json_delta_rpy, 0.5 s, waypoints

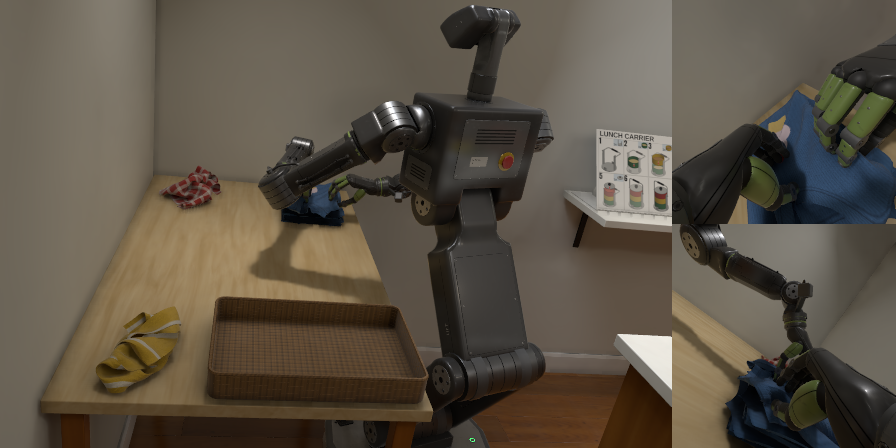R 448 124 72, 23 66 -71, 23 67 70, 19, tips 15 30 124, 21 64 126, 3 63 125, -13 65 122, -28 68 110. L 515 197 66, 2 -10 -99, -89 44 -6, 36, tips 15 -21 125, 21 -72 126, 4 -73 125, -12 -73 122, -28 -75 110. Base. Camera -1130 977 722, 81 -45 -38, -43 -89 13

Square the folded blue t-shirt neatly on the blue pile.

{"right": {"position": {"x": 1.2, "y": 4.0, "z": 8.4}, "grip": 0.31, "thumb": {"thumb_x": 0.0, "thumb_y": -6.1, "thumb_z": 0.4}, "index": {"index_x": -0.2, "index_y": 4.3, "index_z": -0.5}, "middle": {"middle_x": 1.1, "middle_y": 6.2, "middle_z": -0.4}, "ring": {"ring_x": 0.1, "ring_y": 4.2, "ring_z": -0.1}, "little": {"little_x": 0.8, "little_y": 3.5, "little_z": -0.5}}, "left": {"position": {"x": -0.1, "y": 0.1, "z": -0.8}, "grip": 0.39, "thumb": {"thumb_x": -0.3, "thumb_y": 1.1, "thumb_z": 0.0}, "index": {"index_x": 0.0, "index_y": 0.2, "index_z": 0.0}, "middle": {"middle_x": 0.0, "middle_y": 0.9, "middle_z": -0.1}, "little": {"little_x": 0.0, "little_y": 0.2, "little_z": 0.0}}}
